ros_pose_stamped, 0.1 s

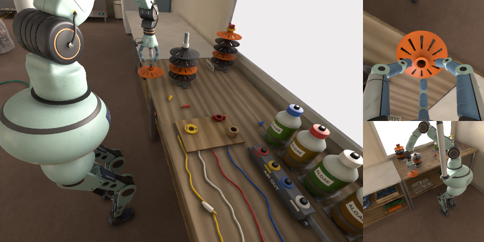R 397 312 868, 0 0 -100, 26 97 0, 56, tips 0 -36 147, 31 18 147, -31 18 147. Base. Camera 6 -614 1324, 44 60 -67, 85 -51 10
pose: {position: {x: 0.3973, y: 0.3117, z: 0.8680}, orientation: {x: 0.131, y: 0.991, z: 0.000, w: 0.003}}
gripper: {position: 0.0560}
thumb: {thumb_x: 0.0000, thumb_y: -0.0361, thumb_z: 0.1466}
index: {index_x: 0.0308, index_y: 0.0182, index_z: 0.1468}
middle: {middle_x: -0.0313, middle_y: 0.0181, middle_z: 0.1467}
base: {forward: 0.0000, left: 0.0000, turn_left: 0.000}

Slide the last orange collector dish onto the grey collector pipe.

pose: {position: {x: 0.3983, y: 0.3094, z: 0.8609}, orientation: {x: 0.131, y: 0.991, z: 0.000, w: 0.003}}
gripper: {position: 0.0562}
thumb: {thumb_x: 0.0000, thumb_y: -0.0359, thumb_z: 0.1466}
index: {index_x: 0.0308, index_y: 0.0181, index_z: 0.1469}
middle: {middle_x: -0.0310, middle_y: 0.0180, middle_z: 0.1467}
base: {forward: -0.0001, left: 0.0001, turn_left: 0.000}
